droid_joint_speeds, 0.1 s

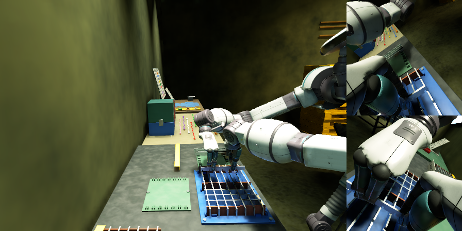R joints 81 25 -56 88 85 -73 -40, 726 58 85, 0 7 -100, 0 100 7, 0, tips 21 49 152, 25 66 154, 9 55 79. L joints 95 49 -83 108 102 -54 -40, 626 57 86, 1 -7 -100, 0 100 -7, 0, tips 22 -50 153, 25 -67 155, 9 -56 79. Torso joints 479. Base. Camera 869 1078 558, 3 -98 -20, -100 -3 -4

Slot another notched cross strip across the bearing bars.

[0.06, -0.36, -0.12, -0.22, -0.17, 0.09, 0.14, 1.00, 0.000, 0.000, 0.000, 0.000, 0.000, 0.000, 0.000, 0.000, 0.000, -0.13, 0.36, 0.13, -0.01, 0.24, -0.14, -0.43, 1.00, 0.000, 0.000, 0.000, 0.000, 0.000, 0.000, 0.000, 0.000, 0.000, 0.008, 0.000, 0.000, 0.00]
